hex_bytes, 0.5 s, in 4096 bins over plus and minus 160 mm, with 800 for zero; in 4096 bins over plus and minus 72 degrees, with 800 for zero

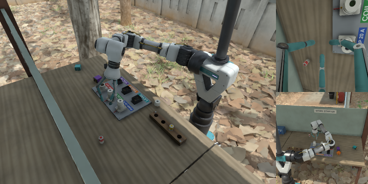R -163 658 689, -22 95 -20, 97 23 3, 46, tips 0 -29 200, 25 15 200, -25 15 199. Base. Camera 775, 0 65 76, 100 -1 0

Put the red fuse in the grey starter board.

47A78E8FD9067BB403BCA800800800800800800800800800800800800
